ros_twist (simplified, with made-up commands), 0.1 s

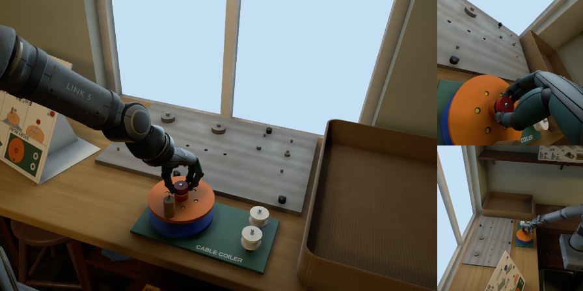R 470 -63 101, 0 2 -100, 77 -63 -1, 22, tips 13 22 104, 20 56 105, 5 56 105. Base. Camera -70 -318 613, 78 26 -56, 34 -94 4

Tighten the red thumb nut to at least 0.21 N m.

twist: {linear: {x: -0.005, y: 0.002, z: 0.000}, angular: {x: -0.01, y: 0.01, z: -1.86}}
gripper: {position: 0.007}
thumb: {thumb_x: 0.000, thumb_y: 0.000, thumb_z: 0.000}
index: {index_x: 0.000, index_y: 0.000, index_z: 0.000}
middle: {middle_x: 0.000, middle_y: 0.000, middle_z: 0.000}
cmd_vel: {linear: {x: 0.000, y: 0.000}, angular: {z: 0.00}}
